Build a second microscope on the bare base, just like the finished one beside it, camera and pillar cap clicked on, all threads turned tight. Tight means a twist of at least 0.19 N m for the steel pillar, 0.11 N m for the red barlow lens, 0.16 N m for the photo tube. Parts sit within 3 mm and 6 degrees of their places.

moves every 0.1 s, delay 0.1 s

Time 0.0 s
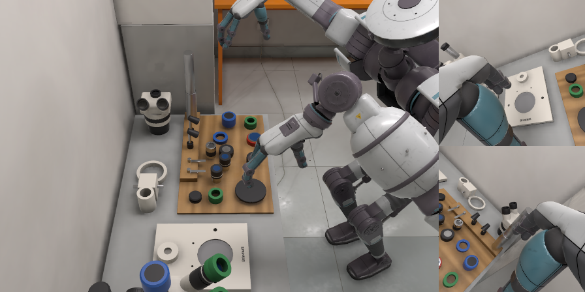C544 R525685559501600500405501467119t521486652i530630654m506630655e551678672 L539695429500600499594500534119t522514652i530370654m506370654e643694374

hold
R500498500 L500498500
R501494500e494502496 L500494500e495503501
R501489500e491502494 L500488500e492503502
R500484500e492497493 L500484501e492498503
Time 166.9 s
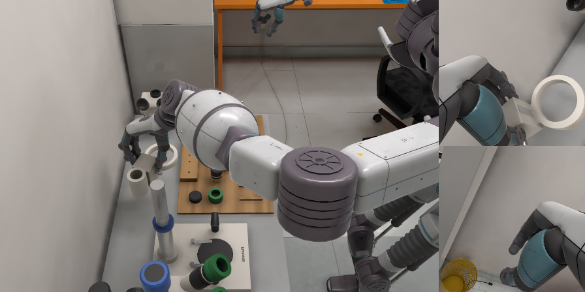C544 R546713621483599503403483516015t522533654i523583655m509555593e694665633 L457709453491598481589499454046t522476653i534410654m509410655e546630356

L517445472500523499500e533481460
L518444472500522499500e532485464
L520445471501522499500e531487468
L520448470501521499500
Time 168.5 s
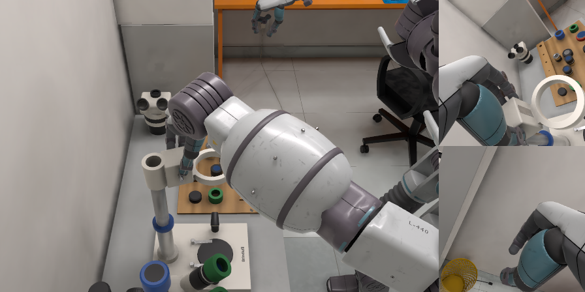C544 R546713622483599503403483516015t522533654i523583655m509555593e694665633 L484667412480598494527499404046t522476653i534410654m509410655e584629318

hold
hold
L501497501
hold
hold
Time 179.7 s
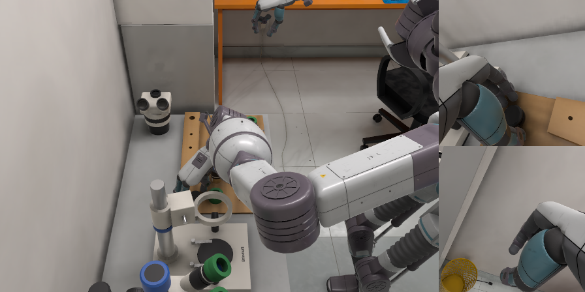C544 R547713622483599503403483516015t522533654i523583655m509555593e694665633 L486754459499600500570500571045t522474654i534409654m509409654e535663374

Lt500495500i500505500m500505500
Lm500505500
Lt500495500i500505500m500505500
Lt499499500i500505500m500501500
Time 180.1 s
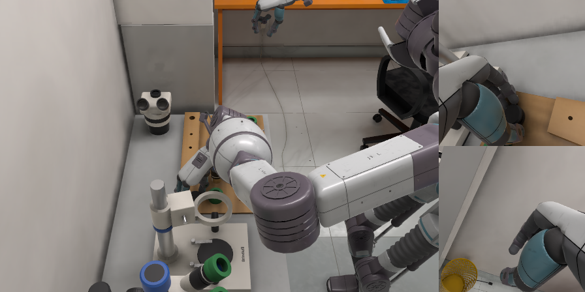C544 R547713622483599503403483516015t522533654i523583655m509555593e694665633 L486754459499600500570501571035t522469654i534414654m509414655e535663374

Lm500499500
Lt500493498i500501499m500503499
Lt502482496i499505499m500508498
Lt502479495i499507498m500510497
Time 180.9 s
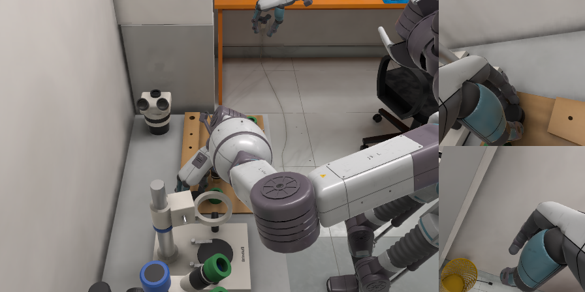C544 R547713622483599503403483516015t522533654i523583655m509555593e694665633 L486754459499600500570501571030t522466653i534416654m509415655e535663374

hold
L500499500t502480495i498510498
L500492500t502479494m500511496
L499481499
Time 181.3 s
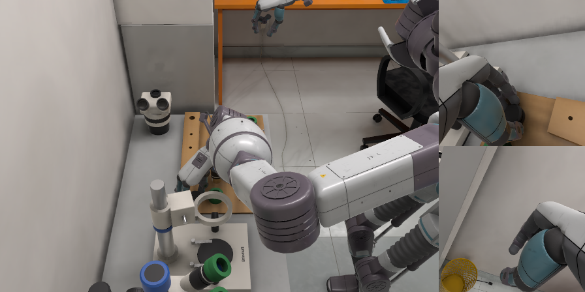C544 R547713622483599503403483516015t522533654i523583655m509555593e694665633 L486754459499600500570501571030t522467653i534416654m508416655e535663374

L498467497t502478494i498511497e501481493
L497456495e501474492
L494446491t502476493i498512497m500512496e504469488
L493443486499500499500t502474492m500513495e506468485
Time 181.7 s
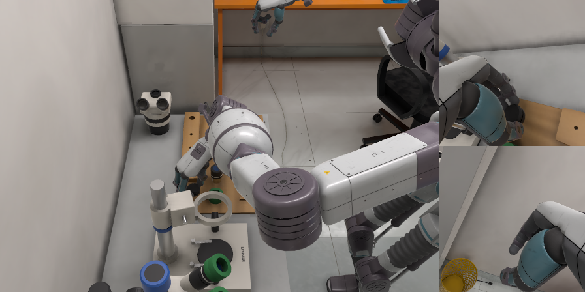C544 R547713622483599503403483516015t522533654i523583655m509555593e694665633 L485739458499600500570501571030t522467653i534416654m508416655e536653370

L491440482e508467483
L491444480i498513496e510470481
L490443478e512470480
L490444475e514470480
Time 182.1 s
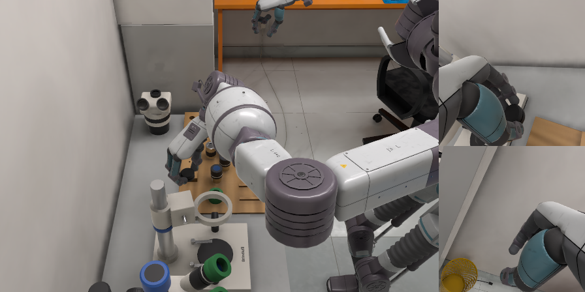C544 R547713622483599503403483516015t522533654i523583655m509555593e694665633 L481715450499600499570501571030t522466653i533417654m509416654e540640362

L491446472500499500500e516473478
L491446470e517474479
L491450466499500500500e519476477
L490451463
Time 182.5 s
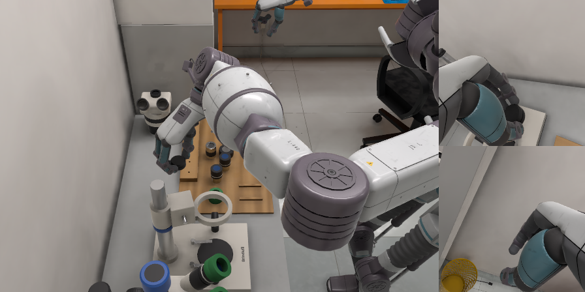C544 R547713622483599503403483516015t522533654i523583655m509555593e694665633 L478693438499600500570501572030t522466653i533417654m509416654e547629353

L489454460499500501500
L489458458
L490468457e522488477
L490477459
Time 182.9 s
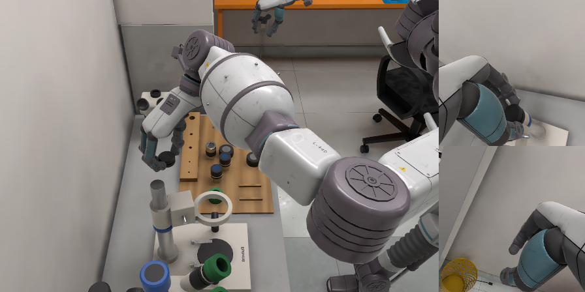C544 R547713622483599503403483516015t522533654i523583655m509555593e694665633 L474675421499600499570502572030t522466653i533417654m509416654e556623343

L492494468499500501500
L495507479
L497516491
L499515497
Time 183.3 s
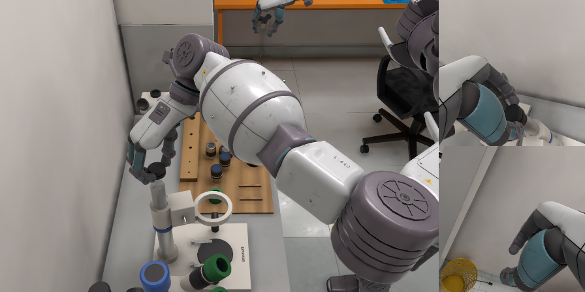C544 R547713622483599503403483516015t522533654i523583655m509555593e694665633 L471673409498600498570503572030t522466653i533417654m509416654e561625338

L500510501
hold
hold
hold
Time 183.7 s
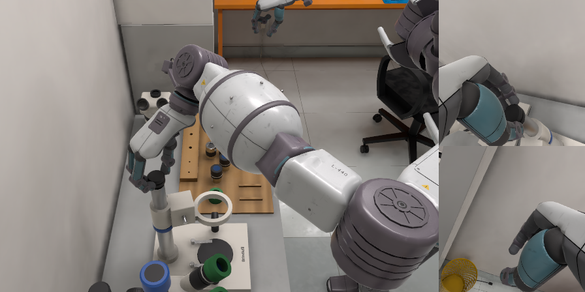C544 R547713622483599503403483516015t522533654i523583655m509555593e694665633 L471676409498600498570503572030t522466653i533417654m509416654e560626338

L500503499500500499500
L499504499500500498500
L499505500
L499504500
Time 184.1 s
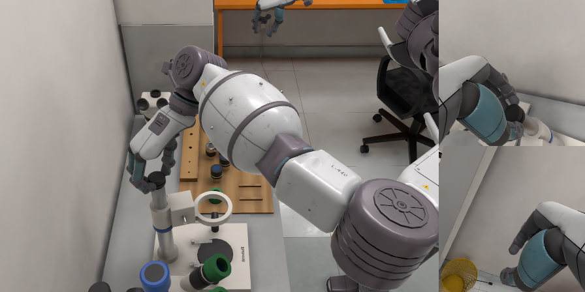C544 R547713622483599503403483516015t522533654i523583655m509555593e694665633 L471677409499600498570502572030t522466653i533417654m509416654e560627338

L500504500t501475492i499512497
L500504500e501499499
L501504500e501497500
L500504500e501500499
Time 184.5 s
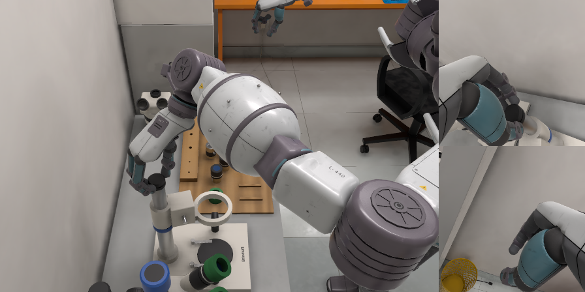C544 R547713622483599503403483516015t522533654i523583655m509555593e694665633 L471679409500600498570502572030t522466653i534417654m509416654e560627338

L500504500
L500506500
hold
hold
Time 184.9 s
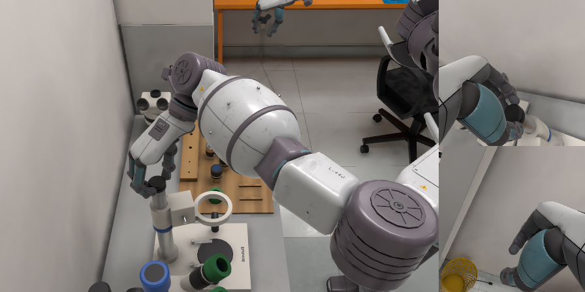C544 R547713622483599503403483516015t522533654i523583655m509555593e694665633 L471681409499600498570502572030t522466653i534417654m509416654e560627338

L500505500
L500508500
L500510500
L500513500
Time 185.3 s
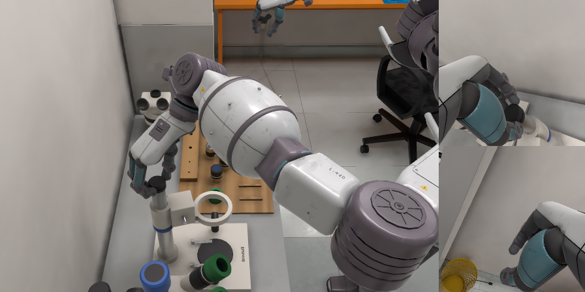C544 R547713622483599503403483516015t522533654i523583655m509555593e694665633 L471681409499600498570503572029t522466653i534417654m509416654e560628338

L500515500
L500517500
hold
hold
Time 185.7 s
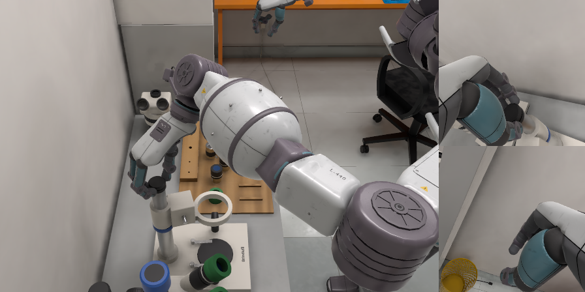C544 R547713622483599503403483516015t522533654i523583655m509555593e694665633 L471682409498600498570503572029t521465652i534416654m509416654e560629338

L499512499
L499507499
L499504500
L500500500
L500499500
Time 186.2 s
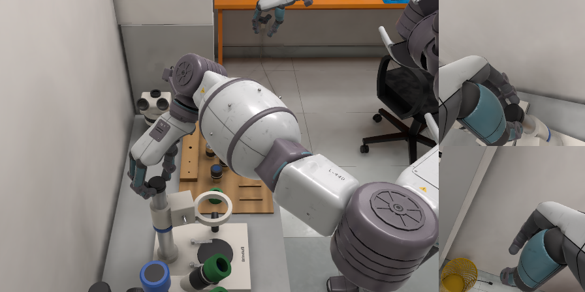C544 R547713622483599503403483516015t522533654i523583655m509555593e694665633 L471681409499600498570502572029t521466652i534417654m509416654e560629338

L500498500e501495500
L500498500
hold
hold
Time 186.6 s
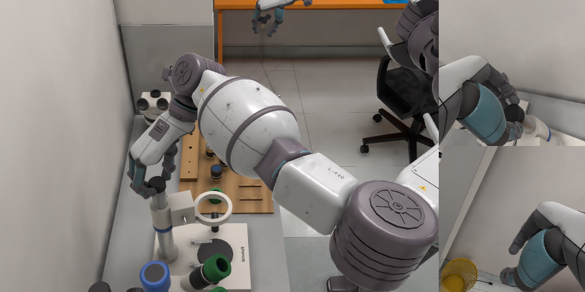C544 R547713622483599503403483516015t522533654i523583655m509555593e694665633 L471681409500600498570502572029t521466653i534416654m509416654e560627338

L500498500
Lt502481495i498509498m500510497
L500499500t501493499i499503499m500503499
Lt500501500i500499500m500499500
L500500500
Li500499500m500499500
Lt500500499i500499500m500499500
Lt500502500i500497500m500497500
Lt500507500i500493500m500493500
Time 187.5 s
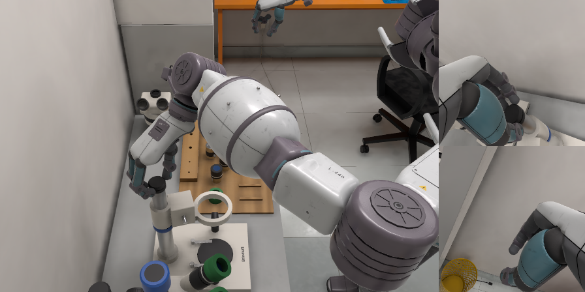C544 R547713622483599503403483516015t522533654i523583655m509555593e694665633 L471681409499600498570502572035t521469653i535414655m509413655e560627338

Lt500510500i500492500m500491500
Lt500508500i499494500m500495500
hold
hold
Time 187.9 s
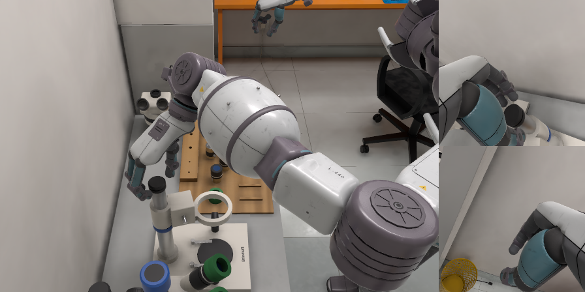C544 R547713622483599503403483516015t522533654i523583655m509555593e694665633 L471681409499600498570502572052t521478653i534406655m509406655e560627338

L500492500t500502501i500498500m500498500
L500484501t500506501i500494500m500494500
L499482509500502500500t500509500i500491500m500491500
L497490518501504500500t500511500i500489500m500489500
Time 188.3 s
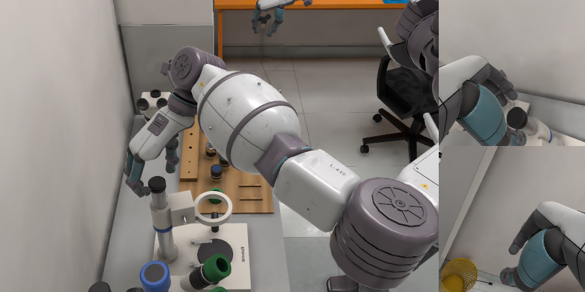C544 R547713621483599503403483516015t522533654i523583655m509555593e694665633 L471676410499600498570502571062t521483654i534401655m509400655e560626339

L494500533501507501500t500511500i500489500m500489500e487495516
L492507545501509501500t500511500i500489500m500489500
L491512555501510502500t500511500i500489500m500489500
L491515558502510502500t500512500i500489500m500489500e476505530
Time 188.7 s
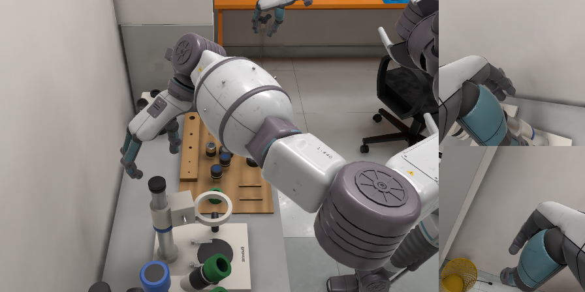C544 R547713622483599503403483516015t522533654i523583655m509555593e694665633 L468677427498600499578502562090t521497653i534387655m509387655e552625347

L493516559502510502500t500512500i500489500m500489500e476506532
L494515558502511502500t500509500i500492500m500492500e478505532
L495519558502511501500e478509533
L494516558503511501500e480508533
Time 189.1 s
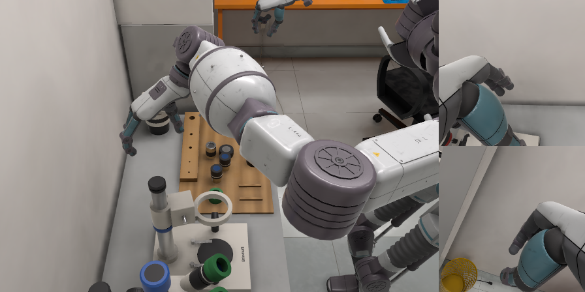C544 R547713622483599503403483516015t522533654i523583655m509555593e694665633 L465684452496600502587502550113t521509653i534375655m509376655e543628361

L494517559503511501500e480510535
L494516559503511502500e482510534
L495516559503511502500e483510536
L494515558503511501500e484511537
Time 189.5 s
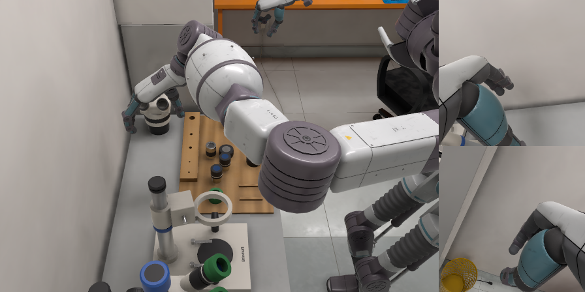C544 R546713622483599503403483516015t522533654i523583655m509555593e694665633 L462691476496600506593502536114t521509653i534375655m509375655e535631376

L494516558503511501500e485512538
L493517558503511501500e487514537
L492516558504511501500e488514539
L490515558504510501500e490513540
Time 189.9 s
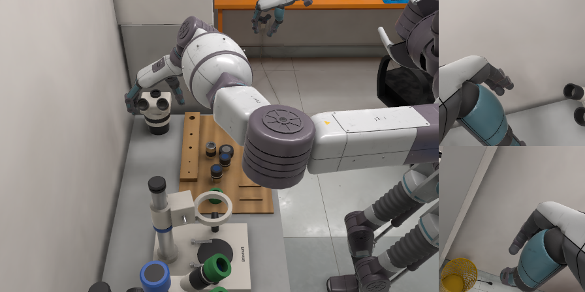C544 R546713622483599503403483516015t522533654i523583655m509555593e694665633 L459698501497599510598501521114t521509653i534375655m509375655e529636393

L490517558504510501500e491516542
L488517557503510501500e493517543
L487520556503509500500e495519543
L486523553504508500500e496520544
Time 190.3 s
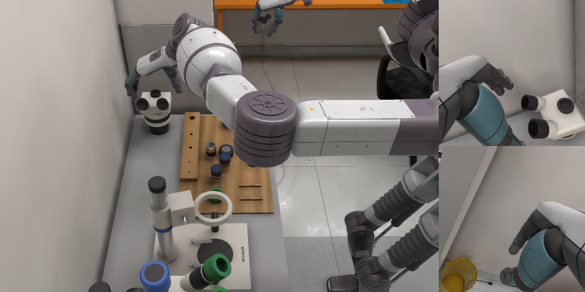C544 R547713622483599503403483516015t522533654i523583655m509555593e694665633 L455705525499599514600500507114t521509653i534375655m509375655e526643411

L487525545503506501500e498520539
L489526533502503501500e500519532
L494524518e501516518
L497519506e501512506
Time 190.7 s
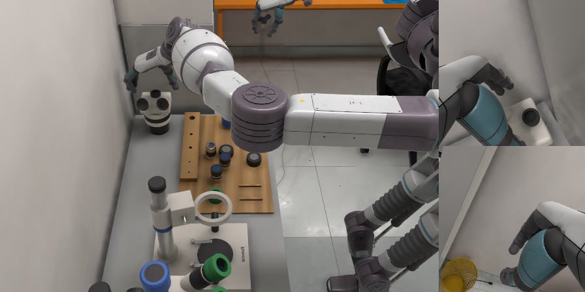C544 R546713622483599503403483516015t522533654i523583655m509555593e694665633 L451716540501599516600499501114t521509653i534375655m509375655e525651426

L499512498e500507499
L499505498
hold
hold
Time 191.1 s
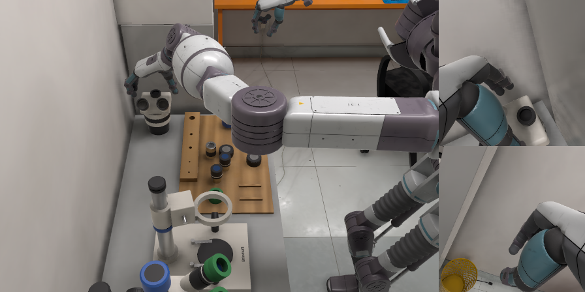C544 R547713621483599503403483516015t522533654i523583655m509555593e694665633 L450719539500599517600500501114t521509653i534375655m509375655e525652426

L499508500
L499516499
L499522499
L499522500
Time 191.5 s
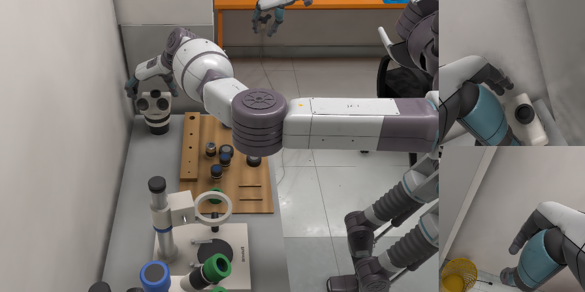C544 R547713622483599503403483516015t522533654i523583655m509555593e694665633 L450724539500599517600500501114t521509653i534375655m509375655e525656426

L500520500e501509501
L501515500e501505500
L500507500
hold
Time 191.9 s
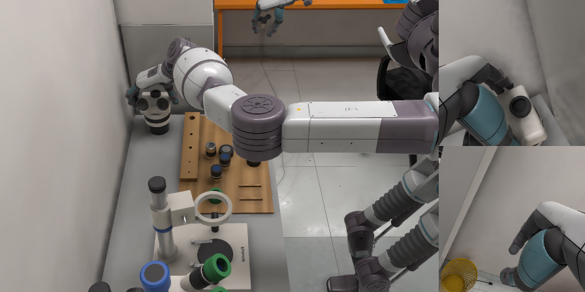C544 R547713622483599503403483516015t522533654i523583655m509555593e694665633 L450730539500599517600500501114t521509653i534375655m509375655e526659426

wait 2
Lt501496501i500503500m500502500
Lt501494501i500504500m500504500
Lt500495500i500504500
Lt500497500i500504500m500504500
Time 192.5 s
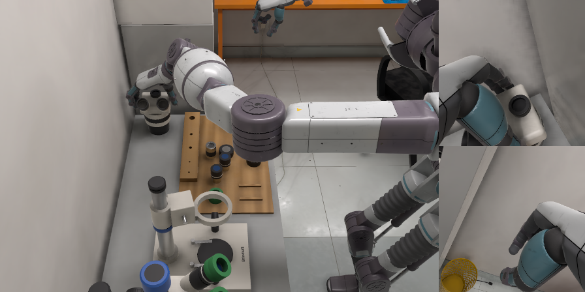C544 R547713622483599503403483516015t522533654i523583655m509555593e694665633 L450731539500599517600500501105t522504654i534379655m509378655e526659427

Lt500498500i500504500m500504500
Lt500496500i500504500m500504500
Li500503500m500504500
Lt500502500i500503500m500504500
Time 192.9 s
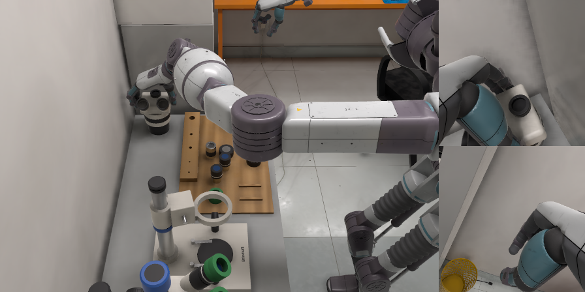C544 R547713622483599503403483516015t522533654i523583655m509555593e694665633 L450731539500599517600500501098t521502653i534384655m509383655e526659427

Li500499500m500504500
Lt500493501i500501500m500502500
Lt501475501i499510501m500510499
Lt502459499i499518501m500517498
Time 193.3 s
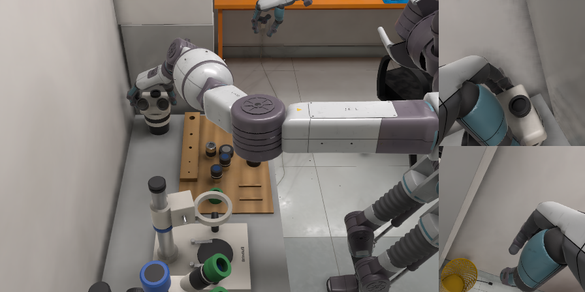C544 R547713622483599503403483516015t522533654i523583655m509555593e694665633 L450731539500599517600500501096t521501654i534385655m509385655e526659427

Lt502456497i499521500m500521497
Lm500522497
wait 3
L500491500
L502482500
